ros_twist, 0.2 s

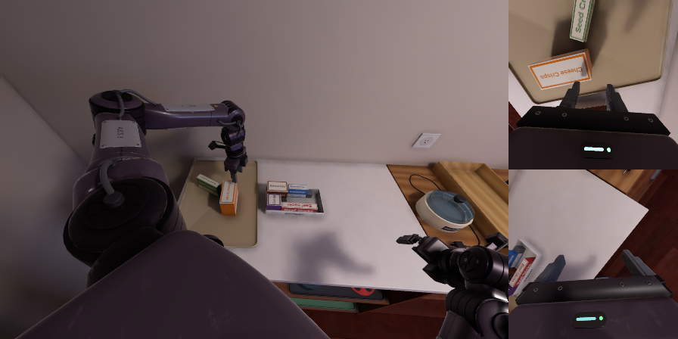R 556 -126 198, 43 12 -90, -7 -98 -17, 110. L 410 491 139, 1 0 -100, 88 47 0, 50. Base. Head 47 47. Camera 109 61 736, 46 50 -74, 73 -68 0

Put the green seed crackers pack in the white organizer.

right_twist: {linear: {x: 0.000, y: 0.000, z: 0.000}, angular: {x: 0.00, y: 0.00, z: 0.00}}
right_gripper: {position: 0.110}
left_twist: {linear: {x: -0.147, y: 0.176, z: -0.002}, angular: {x: 0.02, y: 0.03, z: -0.29}}
left_gripper: {position: 0.050}
cmd_vel: {linear: {x: 0.000, y: 0.000}, angular: {z: 0.00}}
head: {pan: 0.00, tilt: 0.00}
